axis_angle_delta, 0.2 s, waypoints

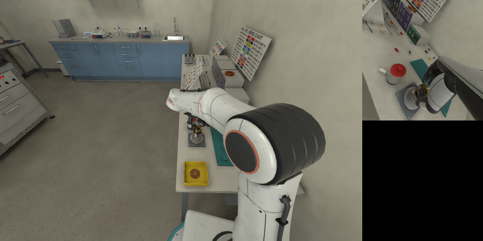R 596 206 113, 3 -3 -100, 66 -75 4, 7, tips 22 45 155, 25 85 156, 9 62 106, -14 57 94, -30 55 85. Camera 21 176 682, 72 17 -68, 23 -97 0

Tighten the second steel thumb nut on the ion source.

position: 1.3 0.2 -0.1; rotation: -0.52 -0.39 -0.76 0.3; gripper: 0.5; thumb: 0.2 0.3 -0.1; index: 0.0 0.1 0.0; middle: 0.0 0.0 -0.1; ring: 0.0 0.0 0.0; little: 0.0 0.0 0.0
